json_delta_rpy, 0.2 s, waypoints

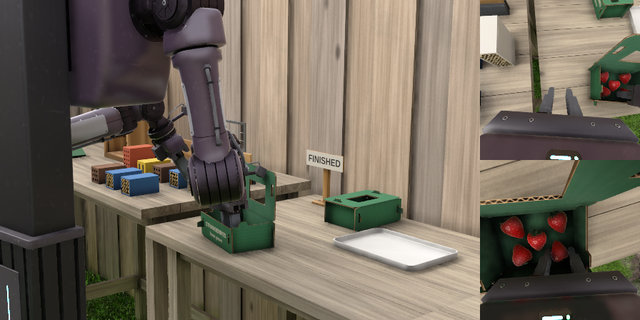R 351 -79 24, 2 -12 -99, -40 -91 10, 33. L 426 138 131, 46 -20 -87, -40 -92 0, 22. Base. Camera -759 -1068 480, 74 65 -18, 66 -75 0

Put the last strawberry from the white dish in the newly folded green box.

{"right": {"position": {"x": 0.0, "y": 0.1, "z": -1.0}, "rotation": {"roll": 0.1, "pitch": -0.1, "yaw": 0.0}, "grip": 0.33}, "left": {"position": {"x": -0.1, "y": 0.0, "z": 0.1}, "rotation": {"roll": 0.1, "pitch": 0.0, "yaw": 0.0}}, "base": {"forward": -0.2, "left": -0.1, "turn_left": 0.0}}
